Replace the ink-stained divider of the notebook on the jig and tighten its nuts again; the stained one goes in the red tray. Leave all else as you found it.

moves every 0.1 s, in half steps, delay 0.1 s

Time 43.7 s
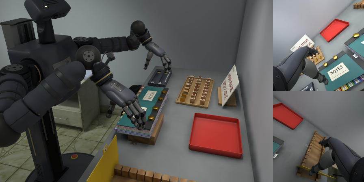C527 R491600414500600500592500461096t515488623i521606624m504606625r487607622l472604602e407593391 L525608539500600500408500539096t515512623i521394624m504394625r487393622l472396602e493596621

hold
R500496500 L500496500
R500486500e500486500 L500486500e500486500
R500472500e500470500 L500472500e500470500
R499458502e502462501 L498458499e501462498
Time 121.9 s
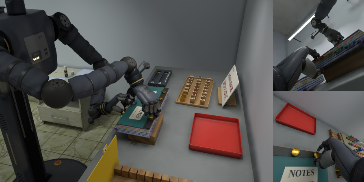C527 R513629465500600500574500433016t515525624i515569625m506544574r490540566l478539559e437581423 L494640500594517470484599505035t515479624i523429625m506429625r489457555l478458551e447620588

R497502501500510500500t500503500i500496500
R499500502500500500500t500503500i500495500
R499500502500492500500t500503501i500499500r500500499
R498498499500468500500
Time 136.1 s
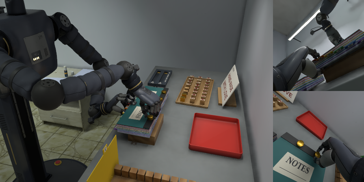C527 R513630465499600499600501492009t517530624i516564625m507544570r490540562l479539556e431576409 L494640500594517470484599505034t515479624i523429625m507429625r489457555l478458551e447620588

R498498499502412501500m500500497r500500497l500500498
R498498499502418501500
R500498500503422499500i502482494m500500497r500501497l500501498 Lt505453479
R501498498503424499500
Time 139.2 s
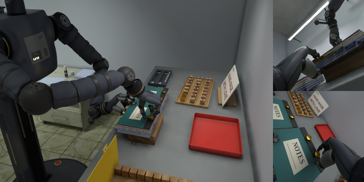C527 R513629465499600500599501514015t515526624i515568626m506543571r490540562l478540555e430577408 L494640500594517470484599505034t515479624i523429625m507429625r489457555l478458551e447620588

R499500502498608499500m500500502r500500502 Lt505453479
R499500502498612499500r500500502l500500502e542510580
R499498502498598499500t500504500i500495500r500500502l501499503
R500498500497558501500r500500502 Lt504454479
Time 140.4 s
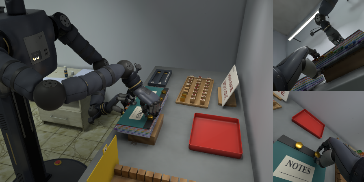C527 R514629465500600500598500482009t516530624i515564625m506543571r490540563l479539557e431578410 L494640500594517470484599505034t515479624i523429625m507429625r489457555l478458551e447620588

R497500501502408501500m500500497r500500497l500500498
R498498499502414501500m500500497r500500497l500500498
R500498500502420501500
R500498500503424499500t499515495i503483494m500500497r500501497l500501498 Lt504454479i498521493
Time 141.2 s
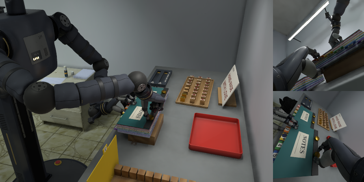C527 R513629465500600500557500582009t516530624i515564625m506544565r490541557l479540552e431577410 L494640500594517470484599505034t515479624i524429625m507430625r489457555l478458551e447620588

R500498500500476500500t500504499i500496499r500501500 Lt505453478i498522493
Rt500499500i500501500m500499501r501499500l500499501
Rt500498500i500502500
R497498501498508499500t500498500i500502500 Lt504454479
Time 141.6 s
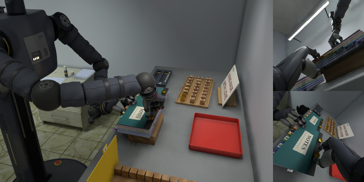C527 R513629465499600500540500592011t516528624i515565625m507544564r491541557l478541552e433578414 L494640500594517470484599504034t515479624i524429625m507429625r489457555l478458551e447620588

R498500499498536499500e484490470 Li497521493
R500500500500566500500i500501500
R497500501501576498500i500501500m500500501r500500501 Lt504454480
R497498501501576498500m500500502r500500502l501500501e481502475 Lt505453479
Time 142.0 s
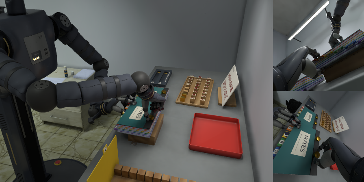C527 R514629465499600499562501579013t516527624i515567625m507543564r491541557l478540553e431576409 L494640500594517470484599504034t515479624i524429625m507429625r489457555l478458551e447620588

R497498501502578501500m500500503l501500502e488518492
R499500502502582501500
R502498501500584500500r499500501
R499500502498590499500
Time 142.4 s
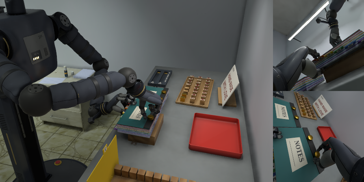C527 R513629465499600500597500525014t516526624i515568625m507543567r491541559l479540554e429578407 L494640500594517470484599505034t515479624i524429625m507429625r489457555l478458551e447620588

R499498502498602499500
R501498503500608500500m500500502r500500502l500499501e539510569
R500500500500610500500
R498500499498588499500t499504500i500495500m500500507r500500506l500499505
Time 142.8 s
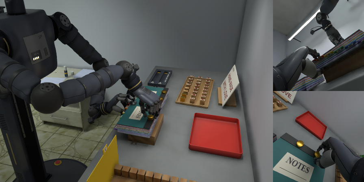C527 R513629465500600501592501462014t516526624i515568625m507543568r490541560l479540555e434580416 L494640500594517470484599504034t515479624i524429625m507429625r489457555l478458551e447620587

R497500501497546501500
Ri500497500
R498498499499500502500t500499500i500497499
R498500499500476500500t501506499i501491498m500501499r500500499l501500499
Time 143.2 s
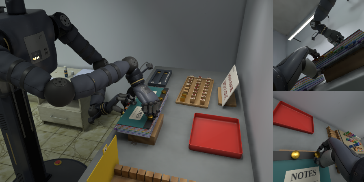C527 R514629465500600500570500428011t515529624i515566626m507543574r490540566l478539560e438581426 L494640500594517470484599504034t515479624i524429625m507430625r489457555l478458551e447620587

R499500502500440500500t501513496i502485495m500500497r500500497l501500497e479492447
R498500499500412500500t501517495i503482494
R496498499500396500500t500515495i502485495m500500497r500500497l501500497
R496498499500394500500t500516495i503484495m500500497r500500497l501500497e464486434
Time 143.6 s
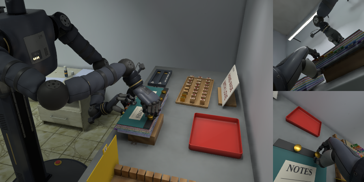C527 R514629465500600500591500459009t516529624i515564625m507543572r490540563l479539557e434580417 L494640500594517470484599504034t515479624i524429625m507429625r489457555l478458551e447620587

R498498499502400501500m500500497e476472450
R498498499502408501500m500500497r500500497l500500498
R500498500503416499500m500500497r500500497l500500498
R500498500503422499500
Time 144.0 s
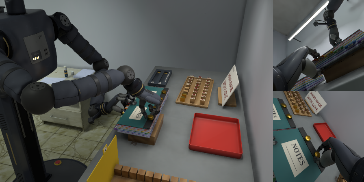C527 R513629465499600499595501532008t516530624i516564625m507543569r490540560l479539554e429576406 L494640500594517470484599504034t515479624i524429625m507430625r489457555l478458551e447620588

R500498500502424501500m500500497r500501498l500501498
R500498500500426500500
R500498500501434498500
R499498502501448498500t499513496i501485495m500501498r499501499l500501499
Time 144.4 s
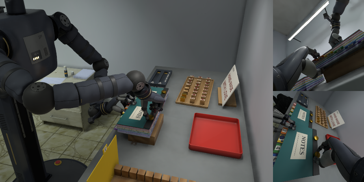C527 R513629465499600500558501581009t516530624i516564625m507544565r491541557l479540552e431578410 L494640500594517470484599505034t515479624i524429625m507429625r489457555l478458551e447620587

R499498502500466500500t499508498i501491498
R500498500500484500500t499506498i501493498r499501499l500501499 Lt505453478i498522493
Rr500501499l500501500
hold
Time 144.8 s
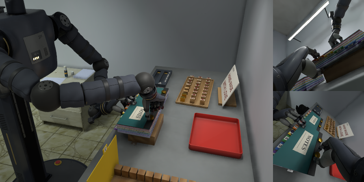C527 R513629465500600500540500592010t516529624i515564625m507545563r490542557l478541551e433578414 L494640500594517470484599505034t515479624i524429625m507429625r489457555l478458551e447620587

Rr500501500 Lt505454479
Li497521494
hold
Lt504454480
hold
Rt499505499i500495499 Lt504455480
R499498502500498500500t500502500i500498500 Lm498519492
Rt500499500i500501500 Lt504455481
R499498502500500500500t500498500i500502500 Lt504455480
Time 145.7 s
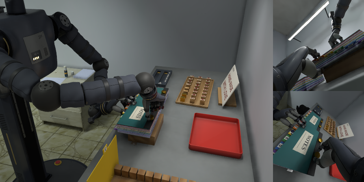C527 R513629465500600500540500592012t516528624i515565626m507545563r490543556l478542551e433578414 L494640500594517470484599504035t515479624i524429625m506429625r489457555l478458551e447620587

R500498500500508500500
R498500499500536500500i500501500e484492470
R498500499500564500500 Lt505454479m500520492
R497498501500576500500i500501500m500499502r500499502l500499501 Li497522493
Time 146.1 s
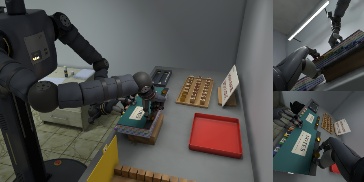C527 R514629465500600500561501579014t516526624i515567625m507545563r490543556l478542551e431577409 L494640500594517470484599505035t515479624i524429625m506429625r489457555l478458551e447620588

R497498503500578500500m500499503e484492476
R499498502500578500500l500500501 Lt505454480
R499500502500580500500m500500502r500500502l501500502 Li497521493
R500498500500584500500
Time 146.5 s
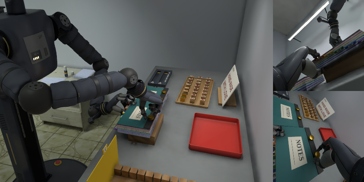C527 R513629465499600500595501533014t516526624i515568626m507544566r490542559l478541553e429575406 L494640500594517470484599505034t516479624i524429625m507429625r489457555l478458551e447620588

R499500502500592500500m500500501 Lt504455480m498519492
R501500503500602500500 Lt505454479m498520492
R501498503498608499500e538510566 Lt505453478i498522493
R500498500498610499500m500500501r500499501l500499501 Lt505452478
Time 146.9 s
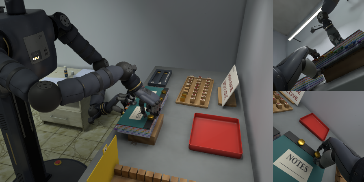C527 R513629465499600501596501471014t516526624i515568626m507544567r490542560l479541554e432577412 L494640500594517470484599505034t515479624i524429625m506429625r489457555l478458551e447620587

R498498499498588499500t499503501i500495500m499500507r500498506l500498506 Li497522493
R497500501499546502500 Lt505453479
Rt499504500i500495500 Li497522493
R498500499500498500500i500496499 Lt505453478
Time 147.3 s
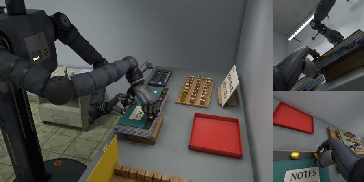C527 R514629465500600501569501428011t515528625i515565626m506543573r490540566l478539560e439579425 L494640500594517470484599505034t515479624i523429625m506429625r489457555l478458551e447620588

R497500501498476499500t500509497i501490497m500500499r500501499l501501498
R497502501499442502500t501515495i502484494m500500497r500500497e480490450
R497500501500412500500t501517495i503483494l501501497
R498500499500396500500i503482494m500500497r500500497l501500497
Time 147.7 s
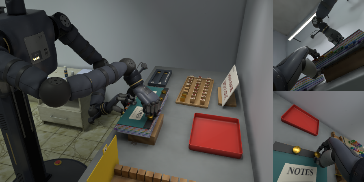C527 R514629465499600500587501451009t516530624i515564625m506543572r490540564l479540558e437578420 L494640500594517470484599505034t515479624i524429625m506430625r489457555l478458551e447620588

R497498501500396500500i503483495m500500497r500500497e463484436
R497498501502404501500m500500497r500500497l500500498e473474452
R497500501502410501500m500500497r500500497l500500498
R500500500502416501500
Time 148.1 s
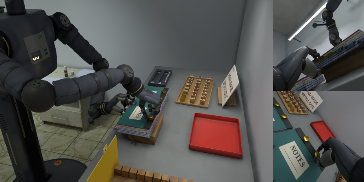C527 R513629465499600499597501522009t516530624i516564625m506544568r490540561l479540555e430575407 L494640500594517470484599505034t515479624i524429625m506430625r489457555l478458551e447620588

R500498500503422499500m500500497r500501497l500501498
R500500500503424499500
R499498502500426500500m500500497l500501498
R499498502500434500500
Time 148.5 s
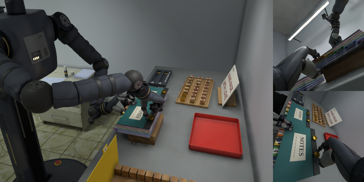C527 R513629465499600500564501577009t516530624i516564625m506544565r490541557l479541553e430576408 L494640500594517470484599505034t515479624i524429625m506430625r489457555l478458551e447620588

R499500502500446500500m500501498r499501499l500501498
R497500501501462498500t500510497i501490497m500501500r500501499l500500499
R497498501500480500500t500502500i500498500m500500501r500500501l500500501
Rt500499500i500501500r500499501
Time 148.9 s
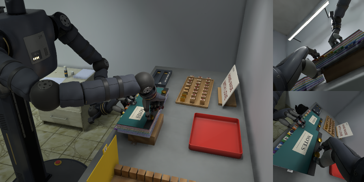C527 R513629465500600500541500591010t516529624i515564625m506544563r490542557l478541551e433577413 L494640500594517470484599505034t515479624i524429625m506429625r489457555l478458551e447620587

R500500500500500500500t500498500i500503500
R500500500500516500500t500497500i500503500
R500500500498548499500e482488465
R498500499498570499500
